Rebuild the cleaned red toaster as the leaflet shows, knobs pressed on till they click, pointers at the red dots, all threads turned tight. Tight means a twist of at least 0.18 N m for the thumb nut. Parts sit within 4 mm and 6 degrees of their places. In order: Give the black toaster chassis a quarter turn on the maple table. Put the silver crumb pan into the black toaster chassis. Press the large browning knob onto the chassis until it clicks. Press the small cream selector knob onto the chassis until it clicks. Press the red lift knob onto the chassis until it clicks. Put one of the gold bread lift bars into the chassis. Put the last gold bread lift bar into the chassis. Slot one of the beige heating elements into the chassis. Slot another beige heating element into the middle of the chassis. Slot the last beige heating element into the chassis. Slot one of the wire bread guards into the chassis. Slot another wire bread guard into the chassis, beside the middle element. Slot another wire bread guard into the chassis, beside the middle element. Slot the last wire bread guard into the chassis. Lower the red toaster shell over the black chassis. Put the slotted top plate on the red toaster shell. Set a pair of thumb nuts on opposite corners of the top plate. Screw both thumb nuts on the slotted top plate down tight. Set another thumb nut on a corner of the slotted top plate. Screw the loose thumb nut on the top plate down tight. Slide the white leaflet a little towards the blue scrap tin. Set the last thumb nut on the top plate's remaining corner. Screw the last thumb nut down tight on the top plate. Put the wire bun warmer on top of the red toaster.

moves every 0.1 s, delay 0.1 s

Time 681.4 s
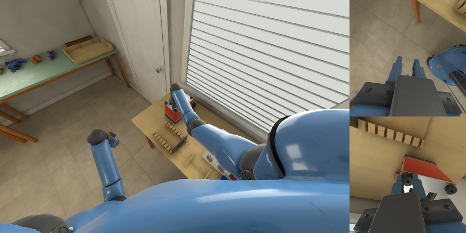C556 R500691395500600500419500559024e525628320 L401681323488595527590522463028e438653239

R499500500501554500500
R499500500501555500500
R499500500500555500500
R499500500500555500500
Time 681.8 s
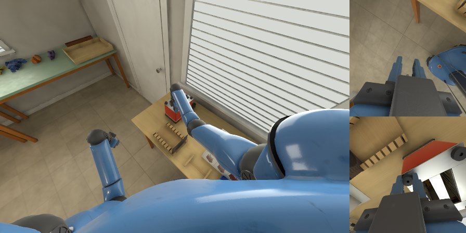C556 R500692395500600500479500598024e525628319 L401681323488595527590522463028e438653239

R499500500500555500500
R499500500500555500500
R499500500500554500500
R499500500500555500500
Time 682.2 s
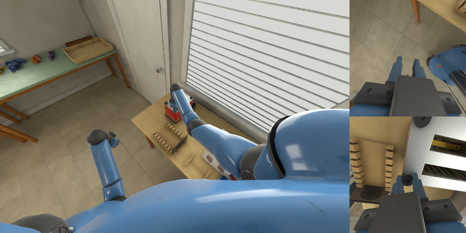C556 R500692395500600500567500574024e525628319 L401681323488595527590522463028e438653239

R499500501500555500500
R499499501500555500500
R499499501500555499500
R499499501500554499500
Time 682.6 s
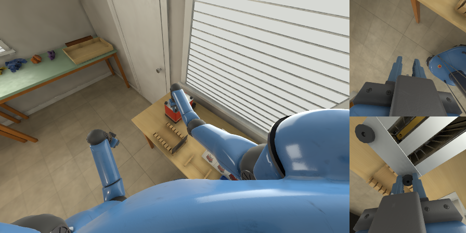C556 R500692395500600499599500510024e525628320 L401681323488595527590522463028e438653239

R499499501501555500500
R499499501501555500500
R499499500500554500500
R499499500500554500500
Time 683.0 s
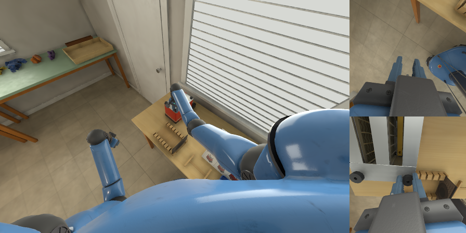C556 R500692395500600499567499426024e525628320 L401681323488595527590522463028e438653239

R499499500500554500500
R499499500500554500500
R500499500500554500500
R500499500500555499500
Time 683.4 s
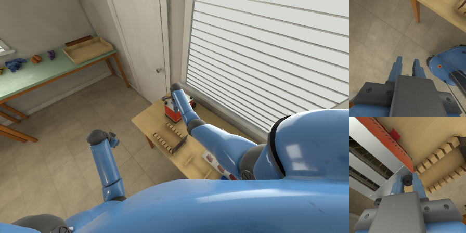C556 R500692395500600499490499401024e526628320 L401681323488595527590522463028e438653239

R499499500500555499500
R499499500501554500500
R499499500501550500510
R499499500500531500507
